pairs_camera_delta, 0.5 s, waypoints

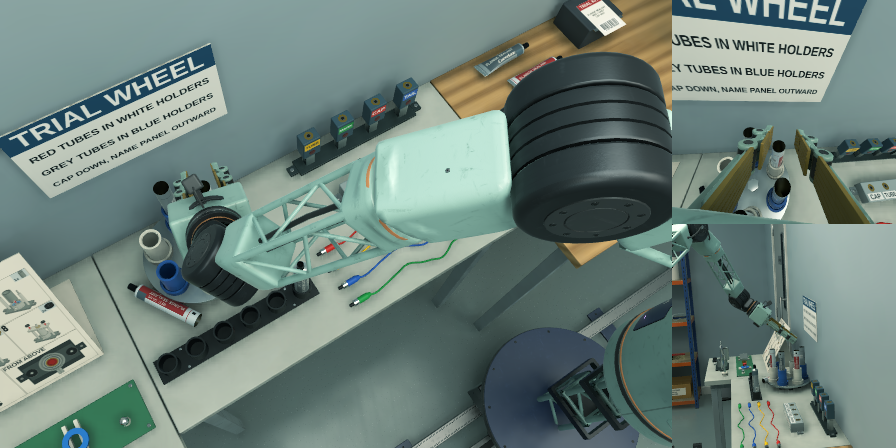R -246 -82 1047, -29 -41 86, 93 -32 17, 44. Base. Camera 2099, 4 -39 -92

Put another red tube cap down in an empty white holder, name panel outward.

position x=-10 y=+13 z=+14 rotation rx=-4.2 ry=+4.5 rz=+7.7 | base forward=+0 left=+0 turn_left=+0.0
